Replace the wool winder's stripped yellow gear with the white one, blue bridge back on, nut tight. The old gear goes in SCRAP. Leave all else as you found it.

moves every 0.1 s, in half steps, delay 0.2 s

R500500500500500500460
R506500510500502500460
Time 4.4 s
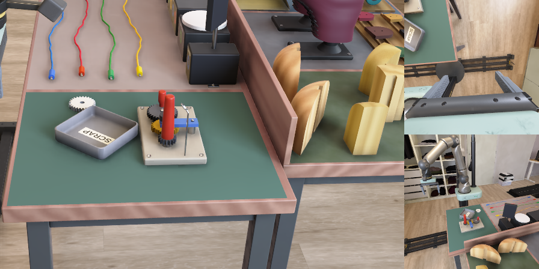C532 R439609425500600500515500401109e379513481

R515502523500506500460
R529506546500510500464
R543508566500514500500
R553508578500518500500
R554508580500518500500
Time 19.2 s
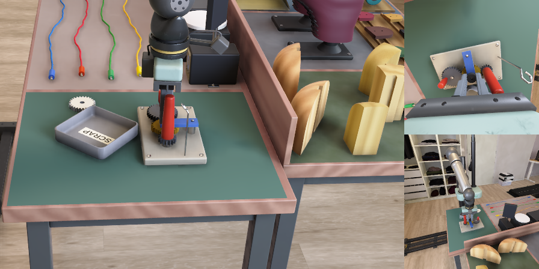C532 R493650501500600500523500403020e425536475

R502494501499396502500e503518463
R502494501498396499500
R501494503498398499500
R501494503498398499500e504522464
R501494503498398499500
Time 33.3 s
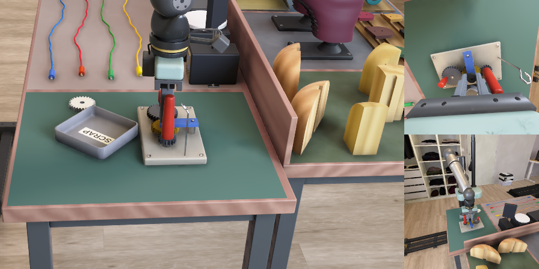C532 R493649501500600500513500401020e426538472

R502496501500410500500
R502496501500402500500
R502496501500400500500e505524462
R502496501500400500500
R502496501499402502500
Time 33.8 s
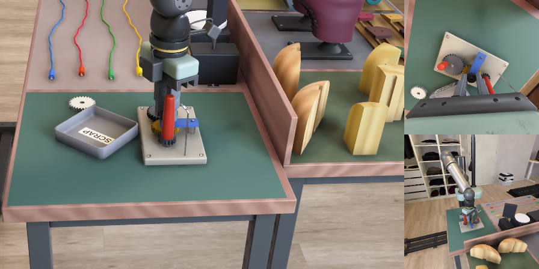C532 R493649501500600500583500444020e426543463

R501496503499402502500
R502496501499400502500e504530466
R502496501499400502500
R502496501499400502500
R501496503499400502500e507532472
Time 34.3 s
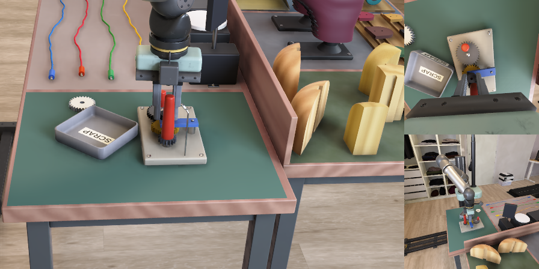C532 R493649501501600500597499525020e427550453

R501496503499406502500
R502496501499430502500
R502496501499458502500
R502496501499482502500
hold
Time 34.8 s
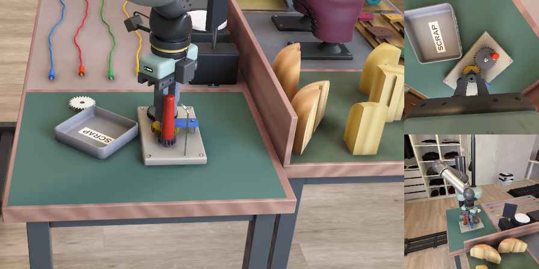C532 R493649501500600500547500588020e428557448

hold
R502496501500500500510
R502496501498500499507
hold
R497502501499502502500
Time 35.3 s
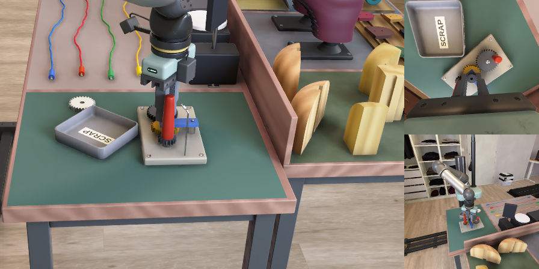C532 R494648501501600500545499589027e428557448

R498502499499504502500
R498502499492512498500
R500504500484528496500
R500502500487560496500e507476535
R501502498495590493500
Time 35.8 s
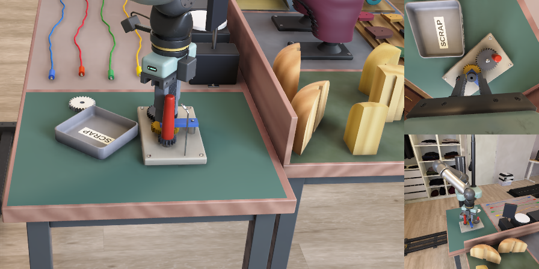C532 R493649501501600496551503586027e429554452

R499500497500604491500
R499498502503606490500e494474526
R500500500503606490500
R500500500502604492500
R499498502500604491500e496476531
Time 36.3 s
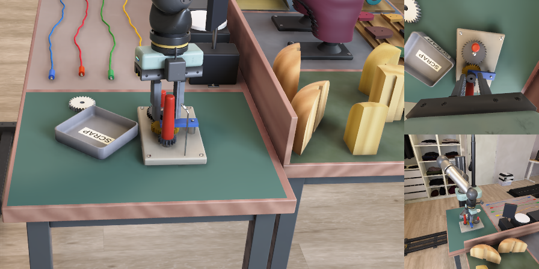C532 R494649501501600492599500515027e428547460

R500500500500606491500
R500500500503606490500
R500500500501606489500
R498500499500606491500e497482532
R500500500502604492500
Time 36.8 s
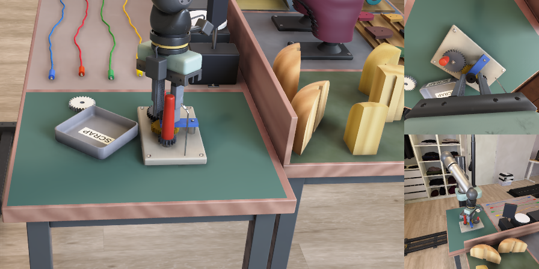C532 R493649501502600491557492419027e427540470

R500500500503604490500
R500498500501606489500
R500498500502606492500e496486534
R500500500502604492500
R500502500500604491500
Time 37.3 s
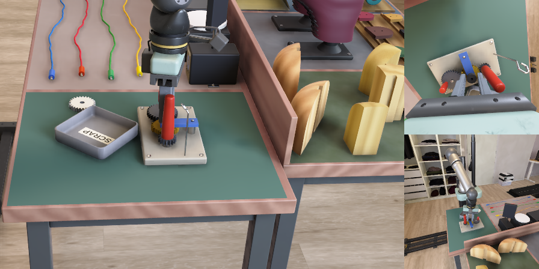C532 R493649501501600491461493408027e426536479

R499500502501606489500e496490531
R500498500501606489500
R501500498502604492500
R500500500502604492500
R500500500501606489500
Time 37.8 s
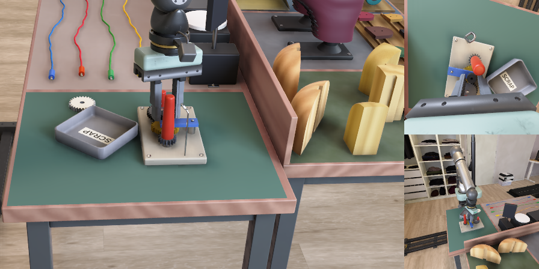C532 R494649501501600491401499483027e425533488

R499500502501606489500e496494530
R499500502502598492500
R500500500511572496500
R501500503518540500500
R501500498513518502500
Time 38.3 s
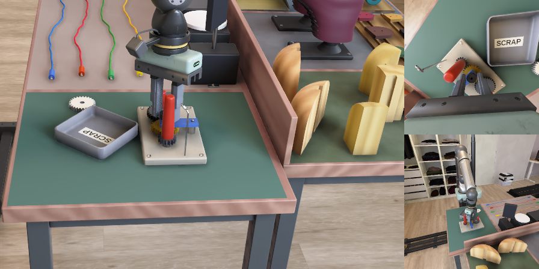C532 R493649501501600493423505563027e425532495

R499502502504506502473
R499502502500500500500
R500500500500492500500
R498500499500470500500
R498498499500444500500
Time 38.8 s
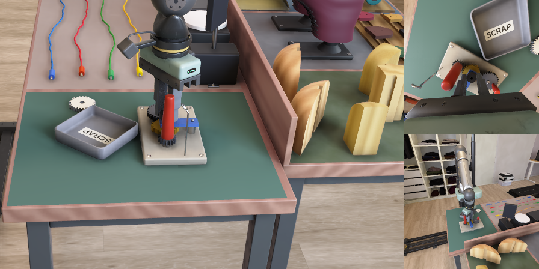C532 R494649501500600500430500572021e425532493

R498498499500418500500e500502469
R500496500500400500500
R500494500500394500500
R500494500500392500500
R501494498500392500500e501510458
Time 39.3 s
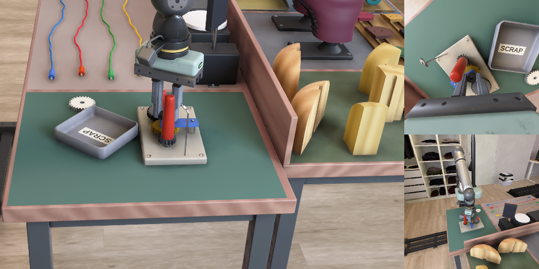C532 R493649501500600500400500502021e425533486

R501494498500392500500
R501494498500392500500
R503494499500392500500
R503494499500392500500e503518459
R503494499500398500500
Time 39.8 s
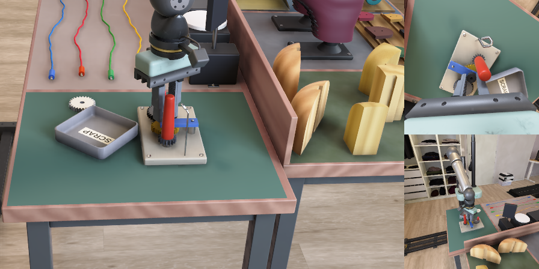C532 R493649501500600500447500415021e425536476

R503494499499424502500
R504494502500454500500
R504494502500480500500
hold
R504494502500500500500
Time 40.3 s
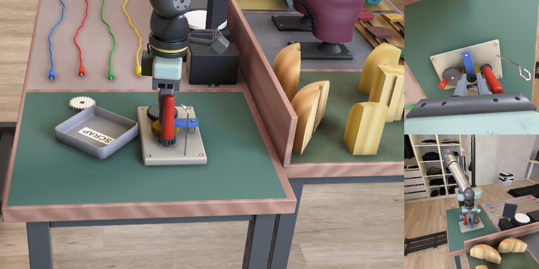C532 R493649501500600500505500400021e426539469

hold
R504494502500496500500
R504494502500476500500
R504494502500452500500
R504494502500426500500e503516472
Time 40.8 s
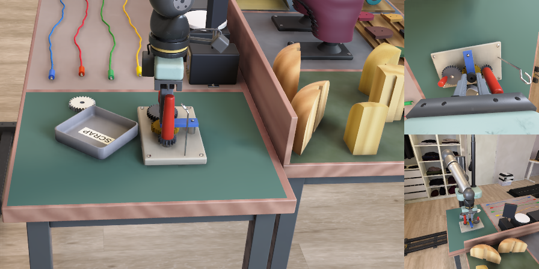C532 R493649501500600500519500402021e426540468

R504494502500408500500
R504494502500402500500e504524466
R504494502500402500500
R503494504500402500500
R503494504500400500500e504526469
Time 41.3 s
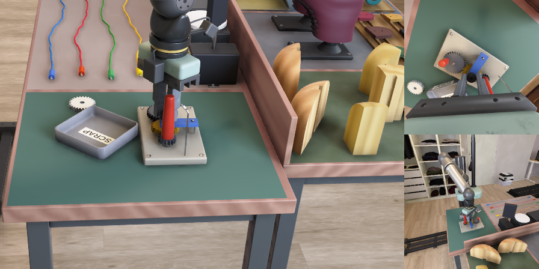C532 R493649501500600500588500452021e426545460

R503494504500400500500
R501494503500400500500e504528470
R501494503500400500500
R501494503500402500500e504530473
R500494504500402500500
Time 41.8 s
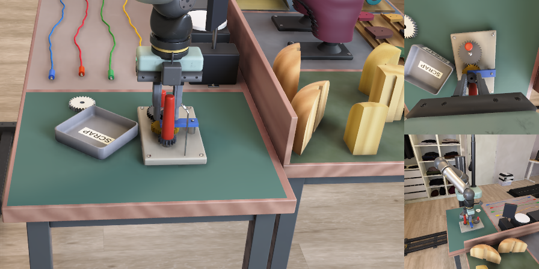C532 R493649501500600500594500535021e428553451

R500494504500404500500
R499494502500428500500e502522483
R499494502500458500500
R499494502500482500500
hold
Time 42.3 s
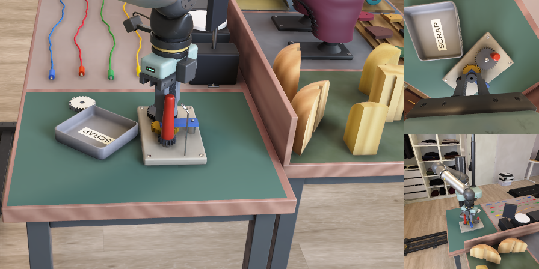C532 R494649501500600500546500589021e428560446

hold
R499494502500500500510
R499494502500500500505
R498498499498502499500
R499504497492512498500
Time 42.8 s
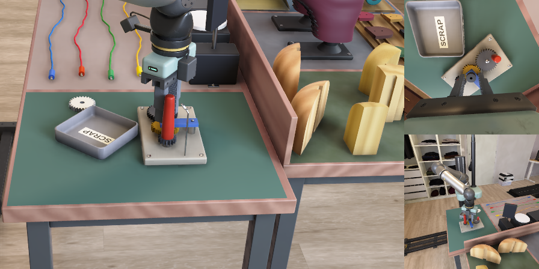C532 R494648501500600500545500589026e428559446

R499506497484528496500
R500504500487560496500
R500500500496590494500e502474528
R500500500502604492500
R500500500503606490500e495474524
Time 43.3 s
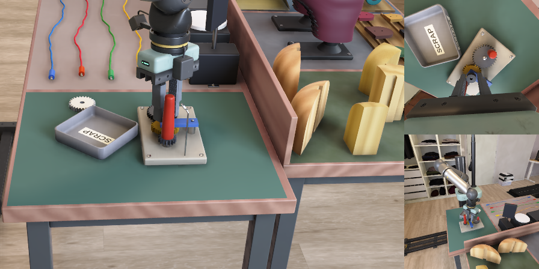C532 R494649501501600491585504553026e429554453

R500500500501606489500
R498500499500606491500
R500498500502606492500e496476530
R500498500503604490500
R500500500501604489500
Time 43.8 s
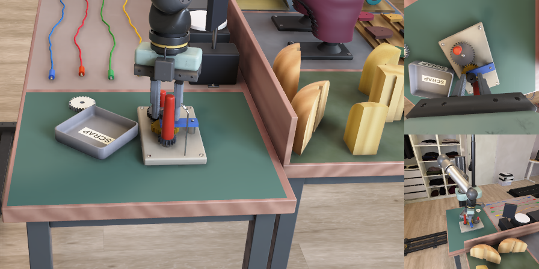C532 R494649501501600492590495456026e428546461

R499500502500606491500e497478532
R500500500502606492500
R501500498503606490500
R500498500503604490500e495482533
R500500500502604492500
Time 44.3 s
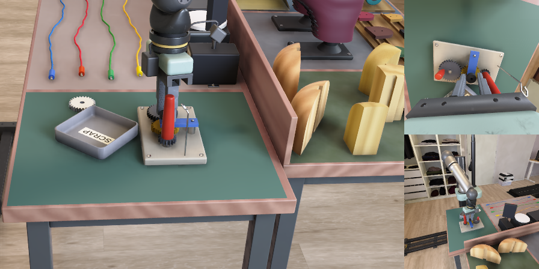C532 R494649501502600491511491401026e427540470

R500500500502606492500
R499498502500606491500e496484534
R500500500501604489500
R500500500501604489500
R499500502502606492500
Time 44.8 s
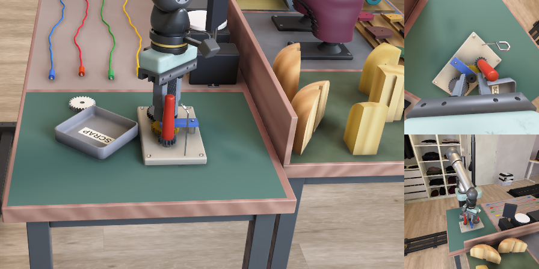C532 R494649501502600491422496438026e426535480

R500500500502606492500e499492529
R501500498501604489500
R500500500501604489500
R499500502502606492500
R500500500504600493500e497496523
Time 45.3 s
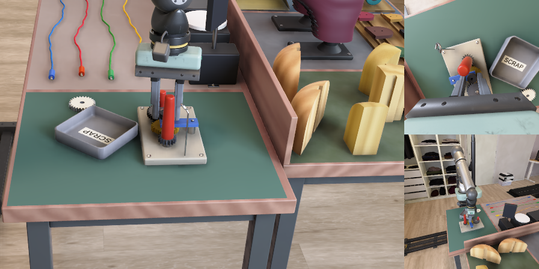C532 R493649501501600491403503523026e425533489

R500500500509572496500
R499500502515540501500
R500500500513518502500
R500502500504506500473
hold
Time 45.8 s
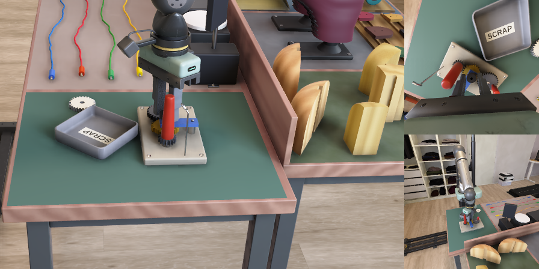C532 R493649501500600500432500573026e425532490

R500500500500492500500
R500500500500468500500
R500498500500444500500
R500498500500418500500e500506469
R500496500500400500500
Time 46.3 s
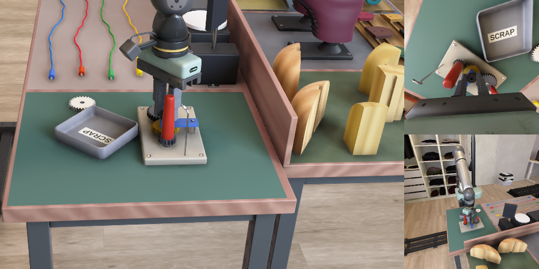C532 R493649501500600500417500556021e425533488

R500496500500394500500
R500494500500394500500
R500494500500392500500e503512459
R502494501500392500500
R502494501499392502500
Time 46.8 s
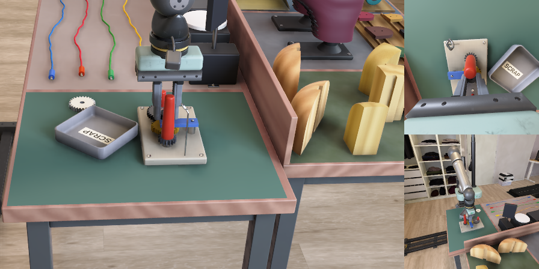C532 R493649501500600500408500461021e425535478

R502494501500392500500e502516461
R502494501499392502500
R502494501499398502500
R502494501500424500500
R502494501500454500500e500510482
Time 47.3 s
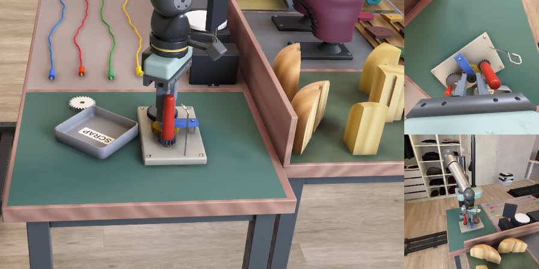C532 R493649501500600500491500400021e426540468

R502494501500480500500
hold
hold
R502494501500476500500
R502494501500448500500
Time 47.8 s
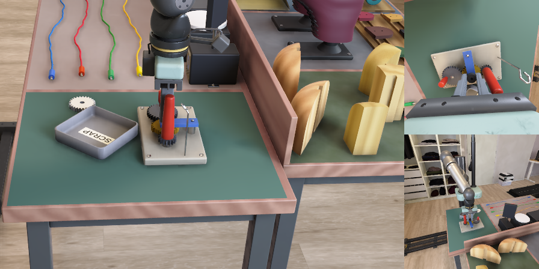C532 R493649501500600500506500400021e426541465

R500496500500426500500e502516474
R500502500500410500500
R500502500500402500500e506528465
R500500500500400500500
R500500500500400500500
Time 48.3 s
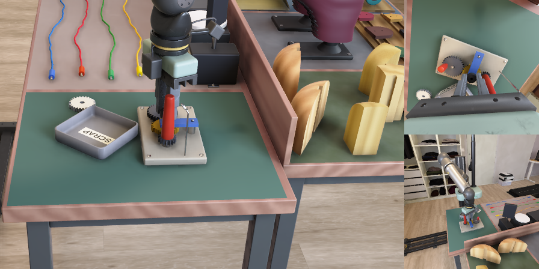C532 R493648501500600500570500429021e426546458

R500502500500400500500e504530469
R499502502500400500500
R500500500500402500500
R500500500500402500500e504532473
R500500500500400500500
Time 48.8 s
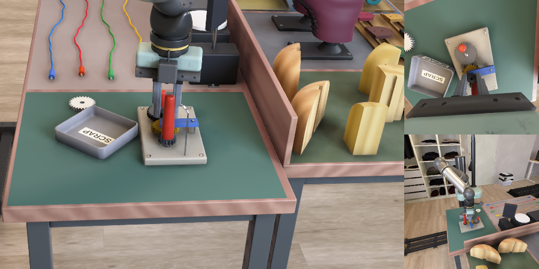C532 R493648501500600500599500516021e427553451

R500500500500400500500e505534476
R499500502500406500500
R500500500500430500500
R500500500500458500500
R500500500500482500500
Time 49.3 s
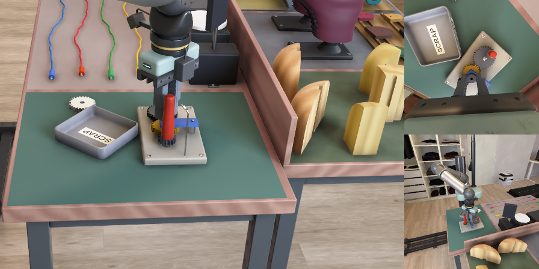C532 R493648501500600500553500585021e428561445

hold
hold
R502486501500502500500
R505470503500506500500
R518468509500514500500e505494512
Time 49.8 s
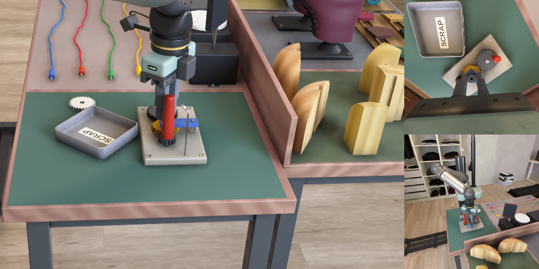C532 R494647501500600500546500589021e428561445

R534478517500522500500
R553500524500528500500
R563522527500532500500
R568534529500532500500
R565536530500532500500e550542547
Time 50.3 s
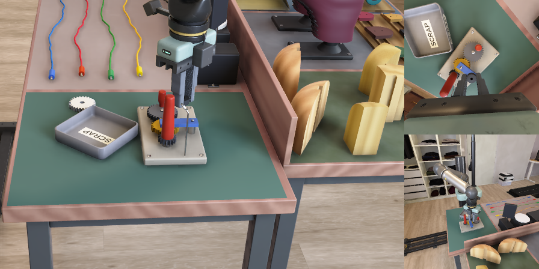C532 R506645507499600500566500575021e435563452

R558538527499530497500e544544542
R548542520499526497500e535538538
R530534512501518498500
R512526504500510500500
hold
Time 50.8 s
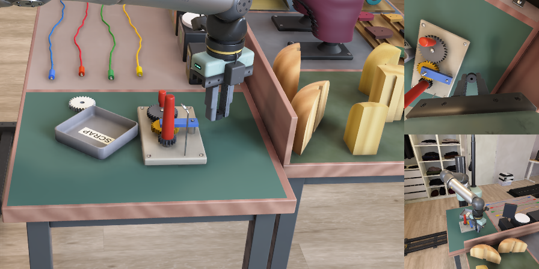C532 R519655512500600500582500558021e446573463

R500504500
hold
hold
R500508500
R500516500
R500516500
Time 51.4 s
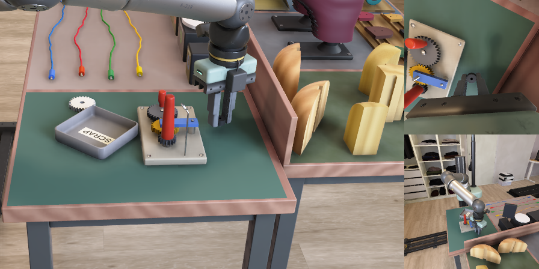C532 R519657512500600500582500557021e446574464

R498512499
hold
R500502500500500500513
hold
hold
